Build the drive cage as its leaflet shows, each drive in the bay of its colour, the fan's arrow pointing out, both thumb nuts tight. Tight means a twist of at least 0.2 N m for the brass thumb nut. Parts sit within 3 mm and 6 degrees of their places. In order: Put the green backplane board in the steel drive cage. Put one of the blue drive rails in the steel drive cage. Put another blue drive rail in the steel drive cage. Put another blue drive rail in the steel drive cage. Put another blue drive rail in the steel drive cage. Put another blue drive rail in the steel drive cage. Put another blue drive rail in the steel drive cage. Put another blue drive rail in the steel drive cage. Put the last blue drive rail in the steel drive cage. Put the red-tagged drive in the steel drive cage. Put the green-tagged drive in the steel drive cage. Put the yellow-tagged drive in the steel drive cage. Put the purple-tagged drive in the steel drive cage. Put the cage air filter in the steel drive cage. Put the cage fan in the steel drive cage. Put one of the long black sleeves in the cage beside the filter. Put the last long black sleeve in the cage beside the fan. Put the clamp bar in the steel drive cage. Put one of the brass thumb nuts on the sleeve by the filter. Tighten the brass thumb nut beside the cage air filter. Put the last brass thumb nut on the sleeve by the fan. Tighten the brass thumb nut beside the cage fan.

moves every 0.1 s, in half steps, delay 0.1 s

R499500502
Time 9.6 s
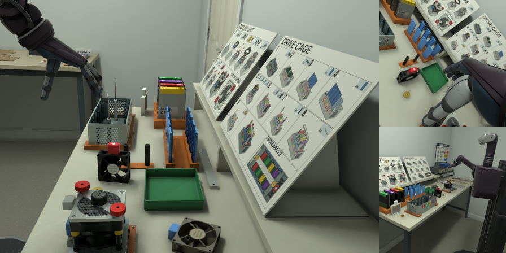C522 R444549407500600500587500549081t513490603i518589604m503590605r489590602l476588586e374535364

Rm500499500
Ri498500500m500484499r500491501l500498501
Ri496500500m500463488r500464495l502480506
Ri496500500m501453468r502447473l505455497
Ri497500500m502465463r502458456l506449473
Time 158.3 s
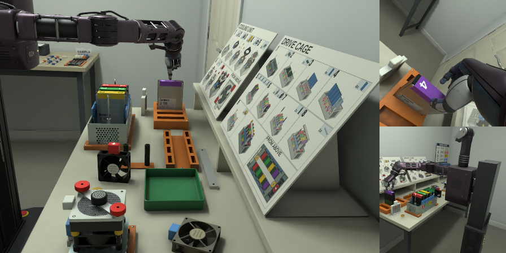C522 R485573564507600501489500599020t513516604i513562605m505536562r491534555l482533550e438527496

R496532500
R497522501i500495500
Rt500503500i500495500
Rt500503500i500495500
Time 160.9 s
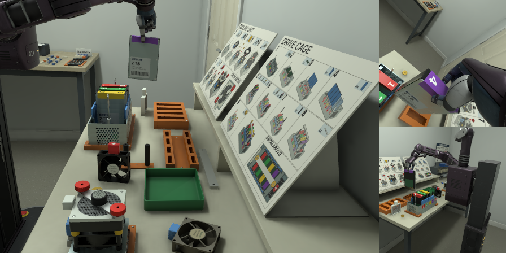C522 R460534526505600501489499599011t513522604i513554605m506537553r492536547l482535543e426504447

R433498407499500502500e438514410
R436502411e434520414
R441510418e437526427
R452532433e445534439
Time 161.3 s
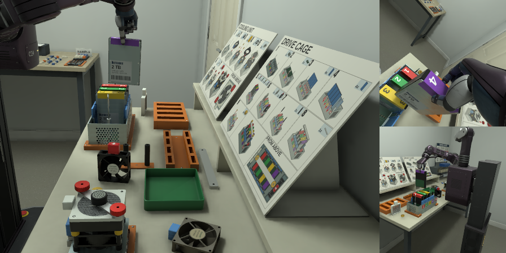C522 R447535508504600502489499599011t513522604i513554605m506537553r492536547l482535543e413508430

R465554453499500502500e454536452
R480560473e471530471
R491552491e485522484
R496530500499500502500e494514493
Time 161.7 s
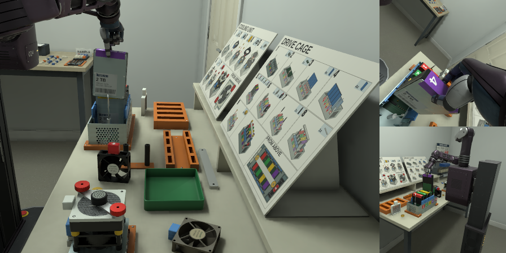C522 R441545499504600501489499599011t513522604i513554605m506537553r492536547l482535543e407514423

Re497506496
hold
hold
R499496502
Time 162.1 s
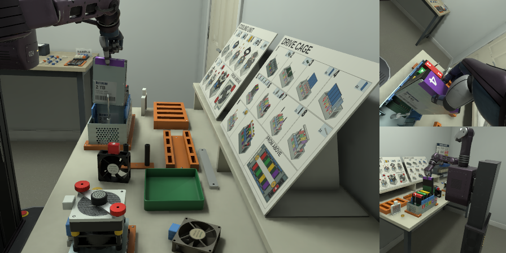C522 R441548499503600501489499599011t513522604i513554605m506537553r492536547l482535543e407515423

hold
hold
hold
R496498500500498500500
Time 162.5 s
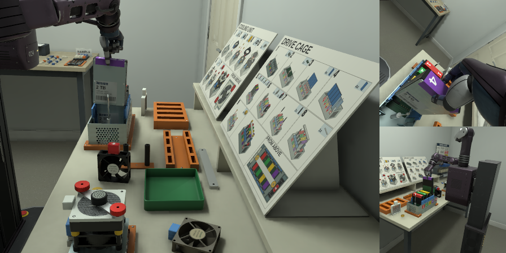C522 R441548499503600501489499599011t513522604i513554605m506537553r492536547l482535543e407515423

R496504498499496502500
R498508499499496502500
R499508502
R503504504
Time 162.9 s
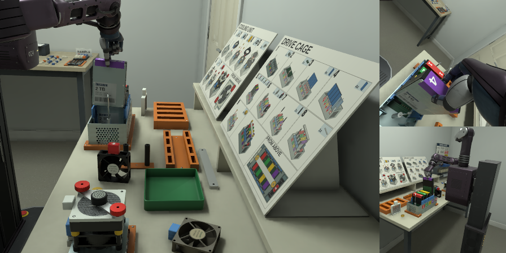C522 R441550498502600501487499599011t513522604i513554605m506537553r492536547l482535543e407516423

R507500503
R505496503500500496500
R501496503500500491500
R497502501500500491500t503535483m500501499r500501500
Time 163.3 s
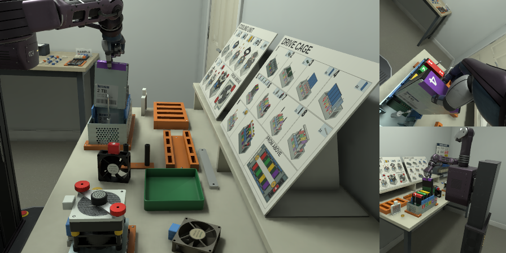C522 R443551498504600501487500599011t513522604i513554605m506537553r492536547l482535543e407516423

R496510503
R495516502
R495518502
R495510502
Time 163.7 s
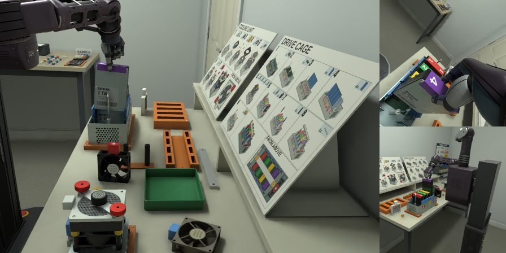C522 R442554498506600501487500599011t513522604i513554605m506538552r492536547l482535543e407517423

hold
R497496501500500500500
hold
hold
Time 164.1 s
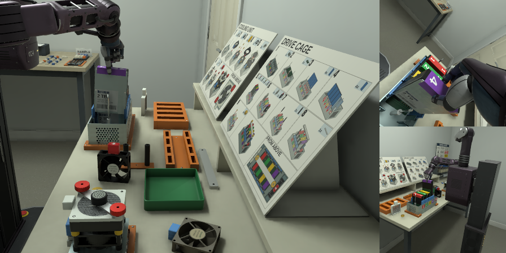C522 R442555498506600501487500599011t513522604i513554605m506538552r492536547l482535543e406518422

R490506502
R484518501
R482524500501500498500
R487520500501500494500
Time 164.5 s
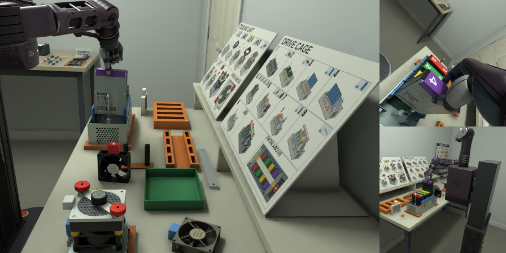C522 R440558498506600501487500599011t513522604i513554605m506538552r492536547l482535543e405519421

R491520500502500486500
R493522501502500477500
R493524501504500473500e471508482
R493524501503500470500e469508481
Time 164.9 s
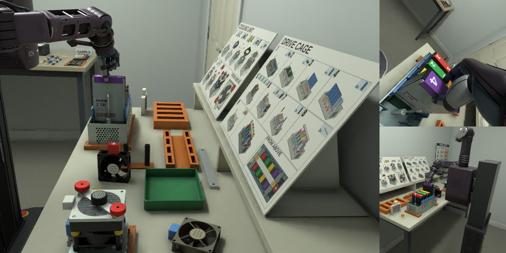C522 R440563498517598502487500599011t513522604i513554605m506538552r492536547l482535543e401521418

R493526501504500469500e468508483
R493526501505500471500
R493522501505500476500
R493520501501500483500
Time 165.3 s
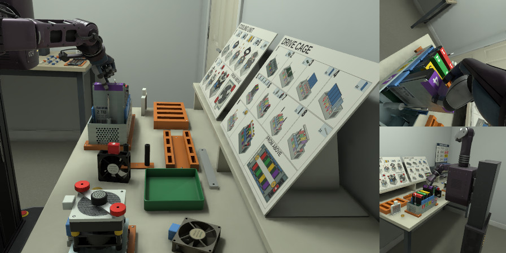C522 R439570498538592506487499599011t513522604i513554605m506538552r492536547l482535543e395523415

R495526502501500489500
R496534503
R498534504
R499528502t501527489i505474488
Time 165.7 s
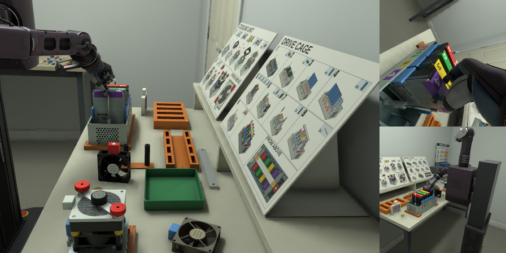C522 R439576498542591506487500599011t513522604i513554605m506538552r492536547l482535543e395526415

Rt500510497i501490497
Rt500499500i500501500
Rt501497500i500503500
R497498501t501495500i500504500
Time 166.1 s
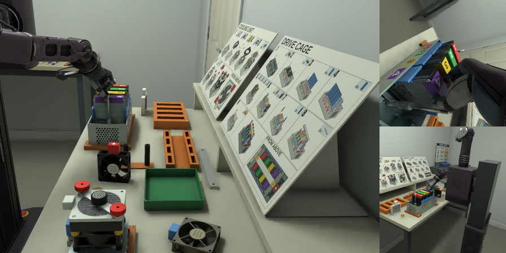C522 R439578498542590506487500599014t512521604i512556605m506538552r492536547l482535543e395526415

Rt500495500i500505500m500499504r500498502l500500502
Rt499497500i500505500m500499505r500499503l500499503
Rt499500500i500501500m500500505r500498506l500498505
R498486504m500500505l500499503
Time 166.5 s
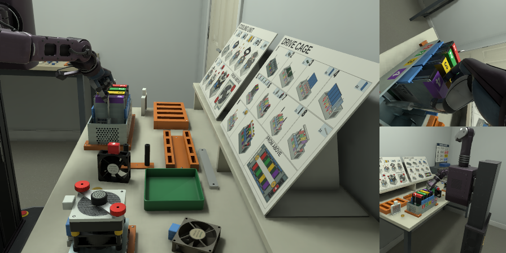C522 R439578497542590506487500599020t513516604i512561605m506537556r492535550l482534545e395526415

R498464504m500500505r500500503l500500503
R499438506m500499504r500500502
R502418510m500500502r500500502
R507416528499498502500l501500501
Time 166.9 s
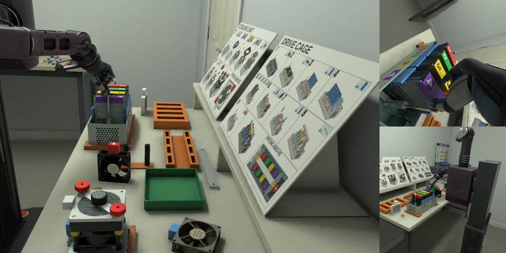C522 R439569498542590506487500599019t512517604i512561605m506537562r492534554l481533549e395523415

R514428551500496504500
R522454576498494508500t500496500i500505500e580466551
R528478592498492508500e590466566
R531492605498492508500
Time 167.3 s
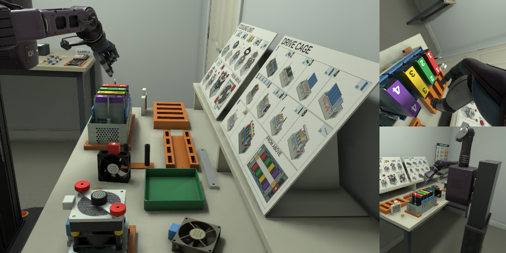C522 R442557509539592506484500599022t512515604i512563605m506537562r492534555l482533550e409517425

R533498610498492508500i500501500
R533500610498492508500
R532500612498492508500
R532498612498492508500
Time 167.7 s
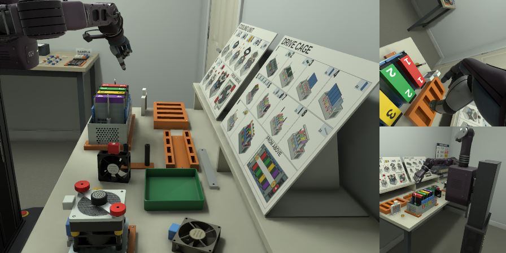C522 R449557533531595507478500597025t512513604i512566605m506537562r492534555l482533550e427514444

R532500612498492508500e554498607
R533500610498492508500e544498609
R533500610499492506500e535500614
R532500612499492506500
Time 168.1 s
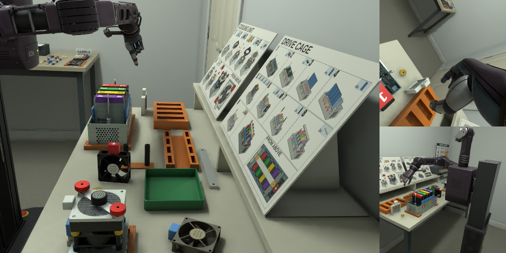C522 R456557555525597507472500596025t512513604i512566605m506537562r492534555l482533550e436513467

R532500612498492508500
R530504607497492507500
R529510599497492505500
R524528586498494504500
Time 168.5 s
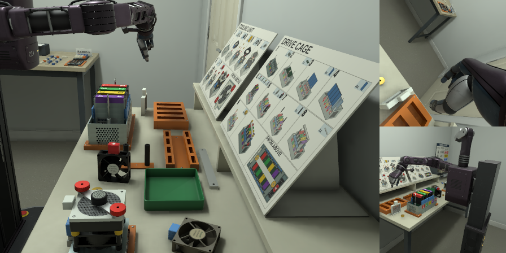C522 R461557574519598506467501594025t512513604i512566605m506537562r492534555l482533550e439517492

R519554568501496503500
R513576543499498502500e494544557
R509590519500498500500e493548530
R505582504
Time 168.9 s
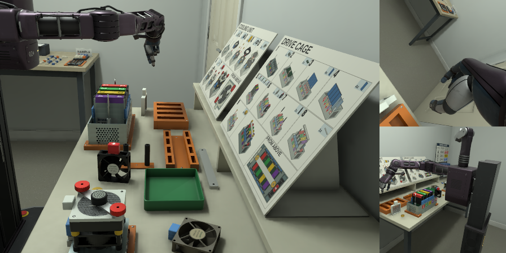C522 R465569587516599506464500593025t512513604i512566605m506537562r492534555l482533550e436526506

R500568500
R498544499
hold
R498504499
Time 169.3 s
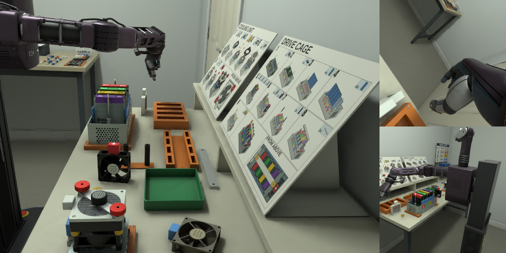C522 R465581587516599506464500593025t512513604i512566605m506537562r492534555l482533550e436532506

hold
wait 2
B500500499
B496505490
B489514475
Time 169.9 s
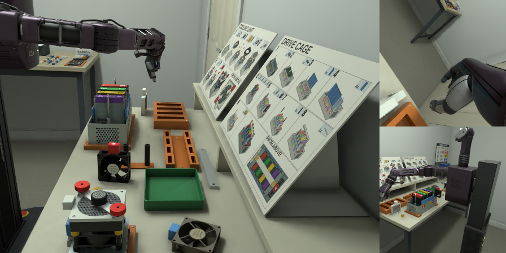C522 R466581585516599506465500594025t512513604i512566605m506537562r492534555l482533550e435532506

B482524459
B478531446
B474537437
B473538434
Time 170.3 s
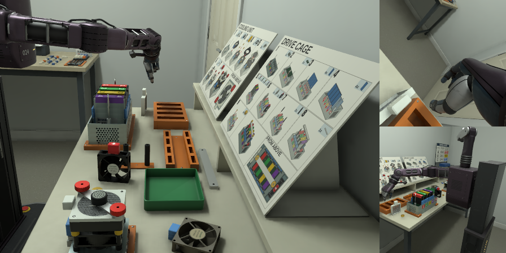C522 R463581579517598504477500597025t512513604i512566605m506537562r492534555l482533550e421532503

B475536437
B478532445
B483524458
B489514474
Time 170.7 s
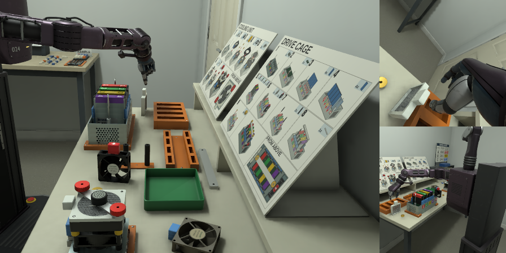C522 R459581570518598501495500600025t512513604i512566605m506537562r492534555l482533550e406532503

hold
hold
hold
hold
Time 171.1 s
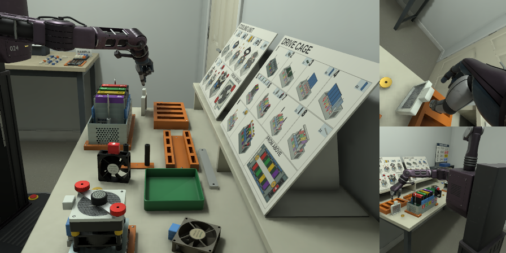C522 R459581568517598500498500600025t512513604i512566605m506537562r492534555l482533550e404532503

hold
hold
hold
R499488502
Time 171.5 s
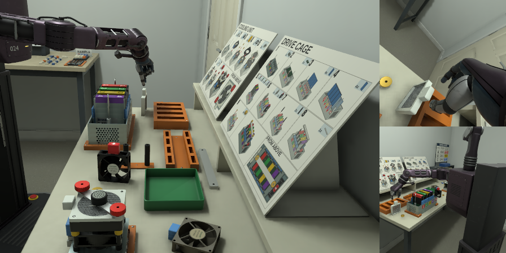C522 R459581568517598500498500600025t512513604i512566605m506537562r492534555l482533550e404532503

R497478501
R499480502
R501494503
R501510503
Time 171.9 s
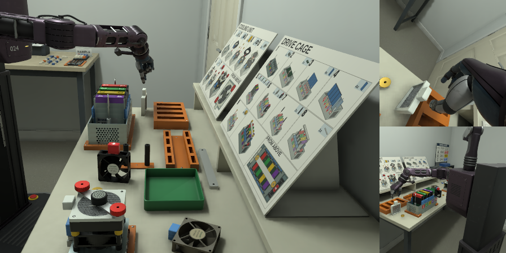C522 R459578568517598500498500600025t512513604i512566605m506537562r492534555l482533550e404530503

R499520502
R500516500
hold
hold
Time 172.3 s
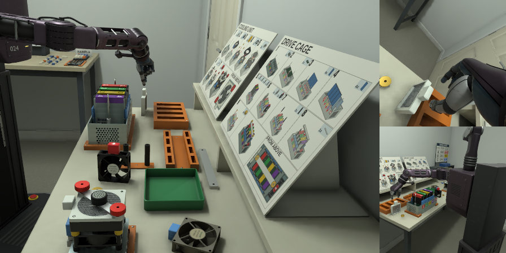C522 R459581568517598500498500600025t512513604i512566605m506537562r492534555l482533550e404532503

hold
R496514503
R495528502
R496538500
R496536498t500505500i500495500
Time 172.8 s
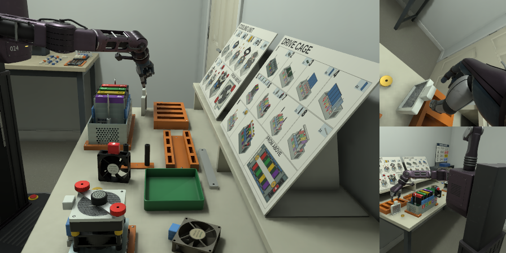C522 R459585568517598500498500600025t512513604i512566605m506537562r492534555l482533550e404535503

R497530501
R499518502i500495500
R499508502t500504500i500496500
R497502501i500496500
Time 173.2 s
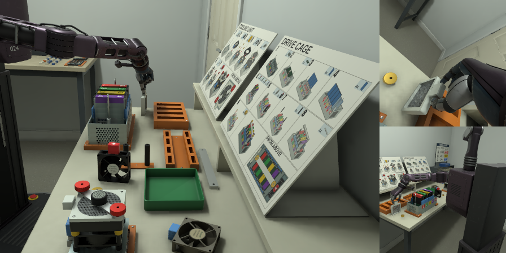C522 R459590568517598500498500600018t512518604i512560605m506537562r492534555l482533550e404538504

Rt500503500i500496500
Rt500503500i500495500
Rt501502500i501497500
Rt501506499i501493498m500500498r500500498l500500499
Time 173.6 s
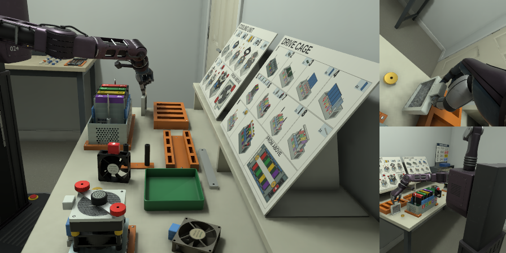C522 R459590568517598500498500600015t513520604i513557605m506537562r492534555l482533549e403538504

Rt501508498i501492497m500500497l500500498
Rt501510498i501491498r500500497
Rm500500497l501500498
R499486502r500500498l501500498
R499464502t500509498m500500497r500500498
R496436500500504500500e505458485
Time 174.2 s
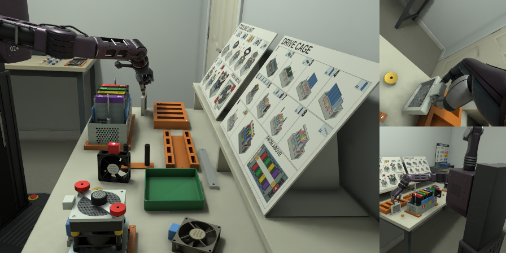C522 R459587568517598500498500600014t513521604i513557605m506537557r492534551l483533546e404536504

R493412497502508501500m500500497r500500498l500500498e505440476
R488406492500516500500
R484418488500528500500
R478444485500536500500t501509498m500501498r500501498l500501499
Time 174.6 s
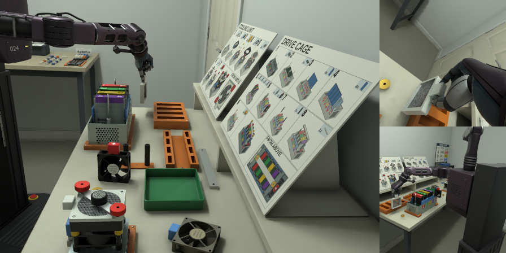C522 R457570567517598498509500600014t512521604i513557605m506537554r492534550l482533544e404524497

R477470483500538500500
R477488483500538500500
R477494483500538500500
R477496483499538502500r499501499l500501499e486452478
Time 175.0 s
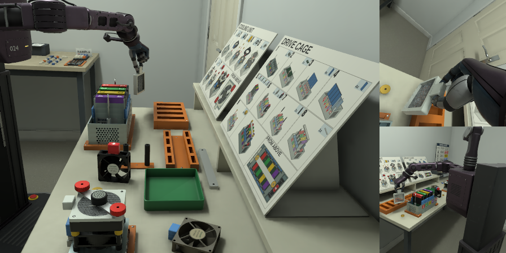C522 R453566563517598494535500594014t512521604i513557605m506538553r492535548l482534544e402515489

R477498483499540502500e486448487
R476496485500540500500
R476496485500538500500
R477496483500538500500
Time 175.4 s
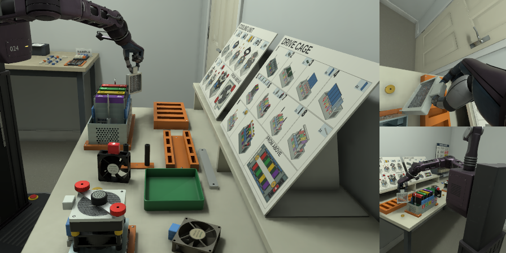C522 R449566559515598490556500583014t512521604i513557605m506538553r491535547l482535543e399506487

R477496483500540500500
R477496483500540500500
R479496484500540500500
R479496484500540500500
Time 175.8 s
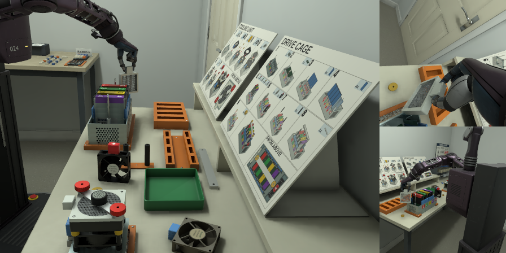C522 R445565555512598486576500565014t512521604i513557605m506538553r491535547l482535543e398502486

R479496484500538500500e496482505
R477498483500538500500e497482507
R477498483499538502500e498484510
R477498483499538502500
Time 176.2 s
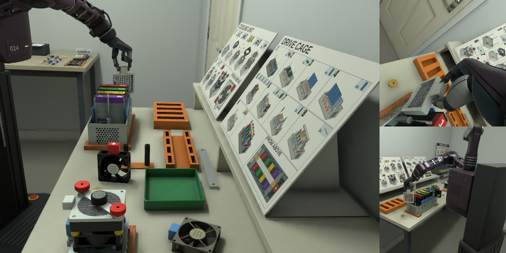C522 R440565551507598484592500539014t512521604i513557605m506538553r491535547l482535543e397499487

R479496484499538502500
R480496486498534499500
R485498489498528499500e498484514
R488506492500520500500e496482518
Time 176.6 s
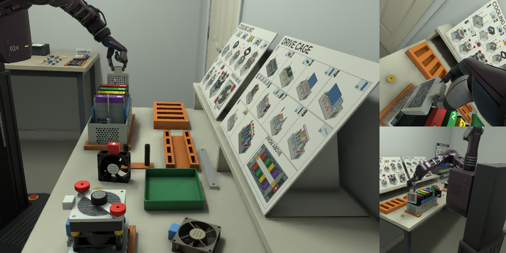C522 R437564548503598483598500518014t512521604i513557605m506538553r491535547l482535543e397496489

R493516497499510502500e499488517
R496518500499504502500e501496512
Re501498507
hold
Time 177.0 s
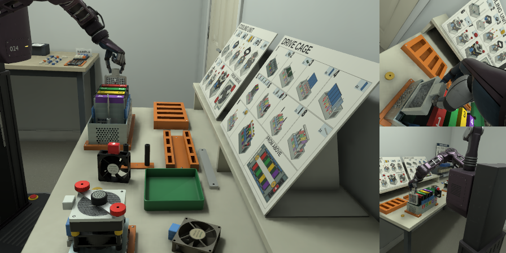C522 R435567547501598482599501511014t512521604i513557605m506538553r491535547l482535543e396495491

hold
R499504493502500496500
R500510487
R501518489502500496500
